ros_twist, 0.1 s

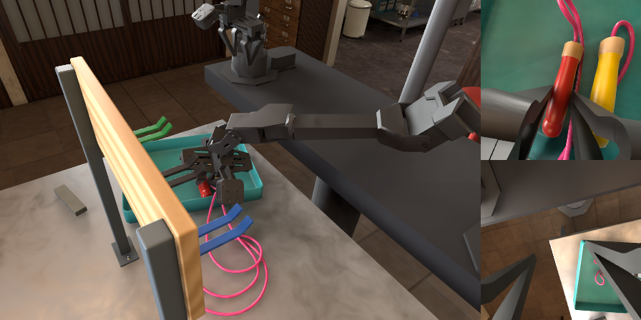R 268 -215 1030, -8 0 -100, -2 100 0, 66. L 482 -30 844, 18 -39 -90, -93 23 -29, 22. Camera 721 474 1373, -43 -64 -64, -84 54 2

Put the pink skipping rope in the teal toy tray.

right_twist: {linear: {x: 0.000, y: 0.000, z: 0.000}, angular: {x: 0.00, y: 0.00, z: 0.00}}
right_gripper: {position: 0.066}
left_twist: {linear: {x: 0.000, y: 0.000, z: 0.000}, angular: {x: 0.00, y: 0.00, z: 0.00}}
left_gripper: {position: 0.037}
